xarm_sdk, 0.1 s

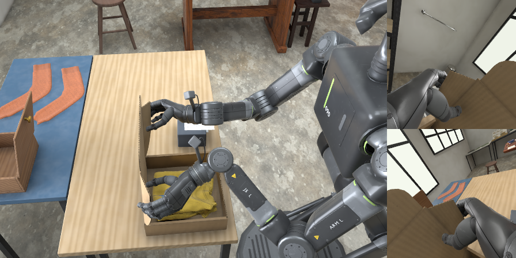R 607 -152 244, 87 27 -42, 29 -96 0, 49, tips 15 17 124, 21 82 124, 4 79 125, -12 84 121, -28 76 110. L 602 130 244, 88 -23 -42, -26 -97 0, 52, tips 15 -14 124, 21 -83 124, 4 -77 125, -13 -83 121, -28 -76 110. Base. Camera 509 689 1088, -4 -69 -73, -100 7 0
right.set_servo_cartesian([606.6, -151.7, 243.8, 179.6, -65.3, 17.5])
right.set_gripper_position(432)
right.move_thumb(14.5, 16.7, 124.2)
right.move_index(20.6, 82.2, 123.7)
right.move_middle(4.0, 78.9, 125.3)
right.move_ring(-12.1, 83.6, 120.6)
right.move_little(-28.3, 76.1, 110.2)
left.set_servo_cartesian([601.6, 130.1, 243.7, -180.0, -65.2, -15.0])
left.set_gripper_position(458)
left.move_thumb(14.8, -13.7, 124.0)
left.move_index(21.0, -83.4, 124.2)
left.move_middle(4.0, -77.4, 125.2)
left.move_ring(-12.5, -83.1, 120.5)
left.move_little(-28.3, -75.6, 110.2)
base.move(0.0, 0.0, 0.0)

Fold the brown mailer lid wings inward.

right.set_servo_cartesian([606.7, -152.2, 243.6, 179.6, -65.2, 17.4])
right.set_gripper_position(501)
right.move_thumb(14.5, 11.7, 124.1)
right.move_index(21.0, 83.0, 124.8)
right.move_middle(4.0, 82.7, 125.1)
right.move_ring(-11.2, 95.1, 118.8)
right.move_little(-27.2, 85.2, 109.6)
left.set_servo_cartesian([601.8, 130.3, 243.6, -179.8, -65.1, -15.2])
left.set_gripper_position(512)
left.move_thumb(14.8, -11.2, 124.0)
left.move_index(21.0, -84.5, 124.7)
left.move_middle(4.1, -81.7, 125.0)
left.move_ring(-11.9, -86.2, 120.3)
left.move_little(-27.3, -89.4, 108.6)
base.move(0.0, 0.1, 0.0)
